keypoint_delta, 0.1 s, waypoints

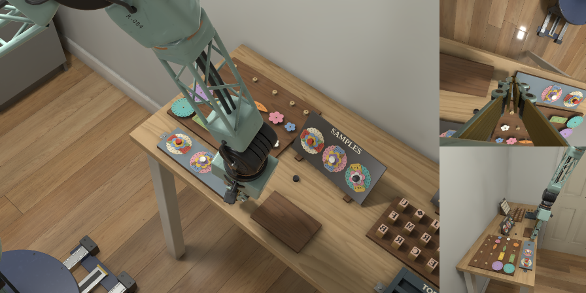R 36 1122 668, -2 96 28, -85 -17 50, 3. Base. Camera 1185, -1 81 58, 100 1 0

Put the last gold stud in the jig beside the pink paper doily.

R467501567499507445505513439 B500500500
